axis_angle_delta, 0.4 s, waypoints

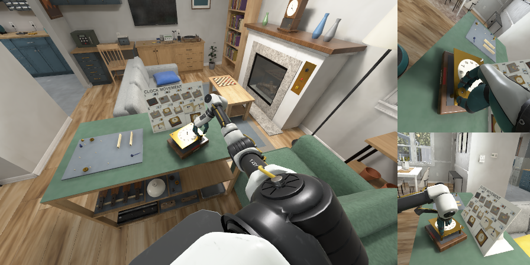R 514 -393 98, 0 -1 -100, 38 93 -1, 18, tips 13 29 124, 24 61 125, 7 62 125, -10 40 64, -21 39 58. Base. Head -35 46. Camera 59 -52 698, 57 -40 -72, -58 -81 0

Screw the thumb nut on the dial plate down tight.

position: 0.0 0.1 0.0; rotation: 0.00 -0.01 -1.00 45.1; gripper: 0.2; thumb: 0.4 1.4 -0.3; index: -0.2 -0.8 -0.3; middle: -0.1 -0.8 -0.3; ring: 0.0 0.0 -0.3; little: 0.1 0.0 -0.3
base: 0.0 0.0 0.0
